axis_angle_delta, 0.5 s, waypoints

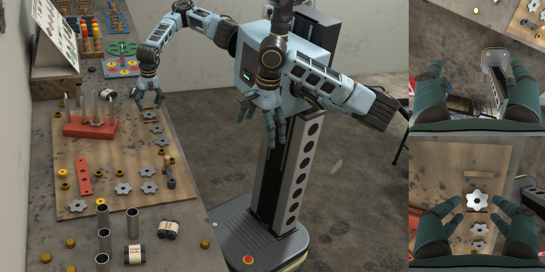R 343 -361 70, 0 0 -100, -96 28 0, 53, tips 19 -35 131, 19 34 131, -19 34 131, -19 -34 131. L 376 294 364, 0 0 -100, 0 -100 0, 112, tips 19 66 131, 19 -66 131, -19 -66 131, -19 66 131. Base. Camera 1104 984 1051, -50 -64 -59, -81 58 6

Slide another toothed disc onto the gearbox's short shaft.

right position: 0.0 0.2 -3.2; rotation: 0.45 -0.32 -0.83 0.1; gripper: 5.3; thumb: 0.0 0.0 0.0; index: 0.0 0.0 0.0; middle: 0.0 0.0 0.0; ring: 0.0 0.0 0.0
left position: 0.0 0.0 0.0
